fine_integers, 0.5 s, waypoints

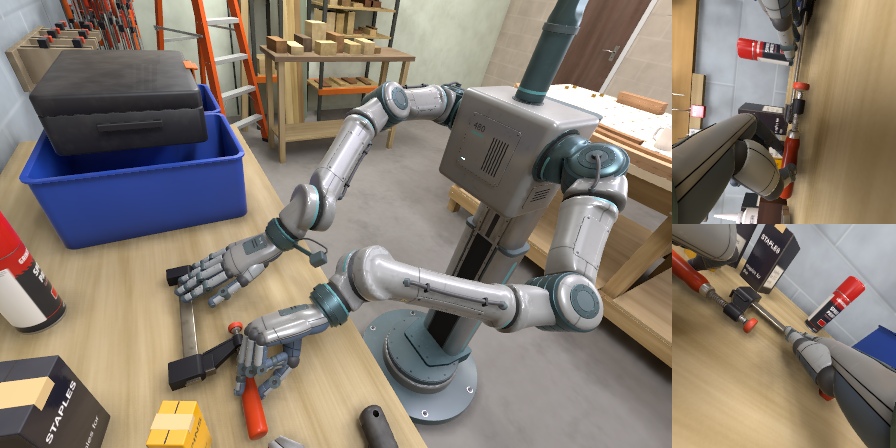R 754 62 -22, 21 0 -98, 98 -4 21, 27, tips 55 104 75, 27 141 91, 4 150 97, -18 142 92, -40 120 81. L 774 258 18, 51 52 -68, -85 42 -32, 0, tips 17 -38 120, 15 -68 122, 7 -33 75, -8 -28 68, -17 -31 59. Camera 802 468 470, -40 -68 -61, -89 44 9
75383,6242,-2155,21498,20644,2298,2657,5504,10385,7451,2695,14121,9107,424,14963,9712,-1766,14240,9176,-3986,12021,8130,77410,25771,1815,-13532,18975,1704,0,1684,-3770,11992,1502,-6793,12245,697,-3296,7517,-825,-2846,6805,-1671,-3112,5904

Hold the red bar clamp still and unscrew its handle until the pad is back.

75259,6223,-2626,21636,20776,2100,1144,5515,10385,7442,2687,14101,9065,427,14030,10603,-1767,14251,9192,-3916,12065,8088,77825,25976,1871,-13873,21825,4514,0,2065,-7093,9984,2236,-2978,10591,705,-3239,6975,-813,-2845,6303,-1596,-3124,5724
